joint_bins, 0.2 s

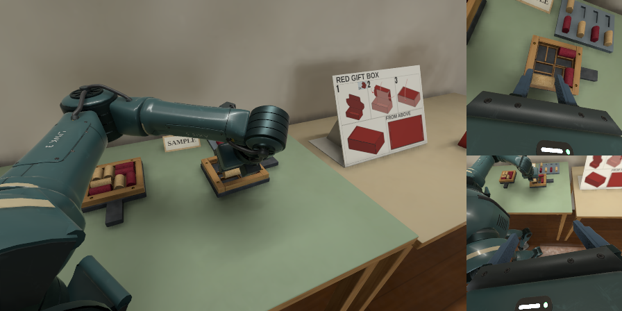R joints 35 89 31 116 -36 94 -16, 249 -283 1215, 35 70 -62, 92 -37 10, 110. L joints 93 50 -91 121 -121 114 122, 453 293 930, 34 56 -76, 85 -52 1, 45. Torso joints 299. Base. Head 34 34. Camera 102 50 1246, 68 47 -56, 57 -82 0

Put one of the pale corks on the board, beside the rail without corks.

128 127 128 128 128 128 128 255 128 128 128 128 128 128 128 91 128 128 128 128 128 128
